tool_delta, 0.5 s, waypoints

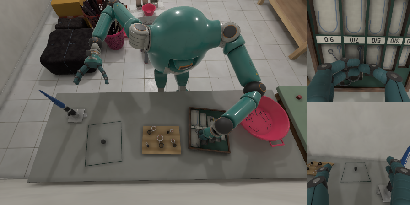R -323 581 404, 4 14 -99, -99 -12 -6, 126, tips 0 -75 146, 12 74 147, -12 74 147. L 294 808 165, 0 100 -1, 99 -1 -14, 0, tips 0 8 129, 12 -6 130, -12 -5 130. Base. Camera 1567, -1 90 44, 100 1 0

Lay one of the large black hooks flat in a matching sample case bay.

Ri500500500m500500500 L500500500500500500504t500505500i500496500m500496500 B500500500
